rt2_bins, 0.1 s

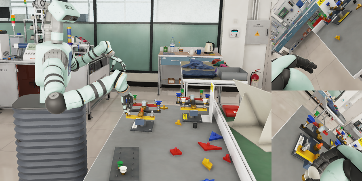R 394 -331 962, 4 2 -100, 58 81 4, 12, tips 13 26 104, 20 51 105, 6 49 105. L 400 411 1038, 0 0 -100, -98 17 0, 81, tips 13 10 103, 18 -89 104, 3 -90 105. Base. Camera 252 -1683 1382, 13 96 -23, 99 -13 1

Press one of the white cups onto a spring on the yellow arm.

0 131 145 132 128 127 128 254 128 128 128 128 128 128 128 128 128 128 128 128 128 128 128 0 128 128 128 128 128 128 128 128 128 128 128 128
